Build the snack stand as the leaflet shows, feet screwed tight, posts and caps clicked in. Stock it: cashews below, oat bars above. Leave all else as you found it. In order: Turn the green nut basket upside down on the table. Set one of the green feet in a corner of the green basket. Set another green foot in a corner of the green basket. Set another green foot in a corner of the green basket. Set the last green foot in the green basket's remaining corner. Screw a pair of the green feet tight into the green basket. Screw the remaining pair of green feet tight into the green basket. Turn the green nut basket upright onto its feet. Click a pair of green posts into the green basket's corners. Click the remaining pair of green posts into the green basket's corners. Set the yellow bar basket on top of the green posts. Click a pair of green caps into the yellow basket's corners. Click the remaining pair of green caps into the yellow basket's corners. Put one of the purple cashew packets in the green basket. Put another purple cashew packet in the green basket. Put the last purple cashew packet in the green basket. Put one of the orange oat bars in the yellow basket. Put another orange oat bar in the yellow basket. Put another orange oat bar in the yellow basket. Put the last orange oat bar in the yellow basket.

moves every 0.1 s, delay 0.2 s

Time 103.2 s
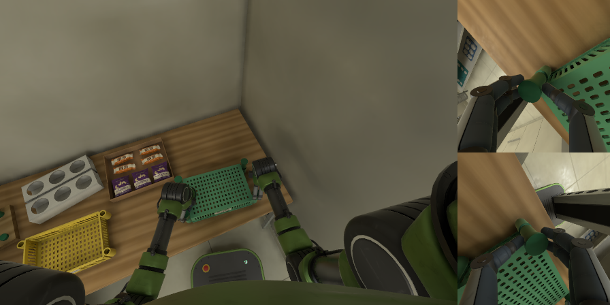C559 R531733330495593465487464407024t500478645i512519646m488520646e553660251 L452733305482593469547536581026t500521645i512478646m488479646e442659224

R504500497500568500500t500514495i500488496m500487496 L502500495500568500500
R504500497500574499500i500487496 L502500495500574500500i500511497m500513496
R503499496500577499500 L501499495500577500500t500483493i500513495m500515495
R503499496500578499500t500516495i500485495m500485495 L501500495500578500500t500481492i500514495m500516494
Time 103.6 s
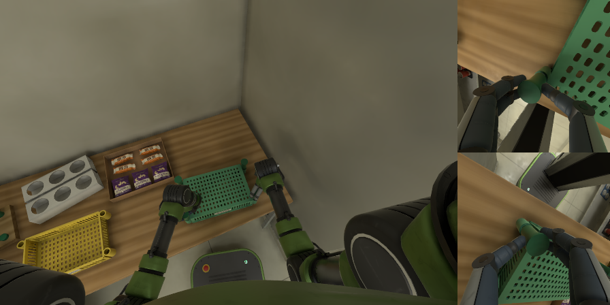C559 R531733329474593475432464436022t500480644i512518646m488520646e553660249 L452733305466593487587536534022t500519644i512480646m488480646e441659222

R502499496500578500500t500518493i500484494m500483494 L500500495500578500500t500480492i500515495m500517494
R502500496500578500500t500520492i500482493m500482493 L499500495499578500500
R500499496500577500500 L498500495499577500500t500483493i500513495m500515495
R499499496499577500500m500481493 L497500495499577500500t500486495i500511496m500512496
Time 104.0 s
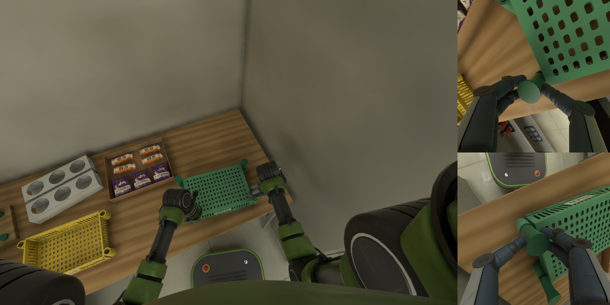C559 R531733329464593504407464509021t500481644i512518646m488520646e554659245 L452733304468593518582536456022t500519644i512480646m488480646e440658219

R499499495499577500500t500519492 L496500496500577500500t500484494i500512496m500514495
R498499496499578500500 L496500497500578500500t500481493i500514495m500516495
R497499496500578500500 L496500497500578501500t500480492i500515494m500517494
R496499497500578501500 L495500498499578501500
